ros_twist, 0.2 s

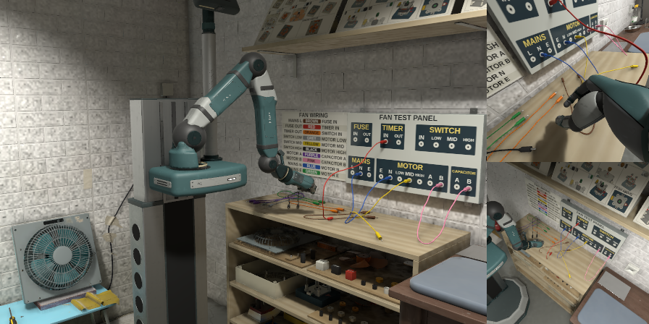R 150 492 104, -41 68 -61, 89 43 -13, 12, tips 15 27 124, 15 66 125, 6 44 75. Base. Camera 1319 -800 457, -77 63 -14, 64 77 -1

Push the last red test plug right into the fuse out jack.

twist: {linear: {x: 0.006, y: 0.022, z: -0.069}, angular: {x: 0.10, y: -0.01, z: -0.02}}
gripper: {position: 0.012}
thumb: {thumb_x: 0.000, thumb_y: 0.000, thumb_z: 0.000}
index: {index_x: 0.000, index_y: 0.000, index_z: 0.000}
middle: {middle_x: 0.000, middle_y: 0.000, middle_z: 0.000}
cmd_vel: {linear: {x: 0.000, y: 0.000}, angular: {z: 0.00}}
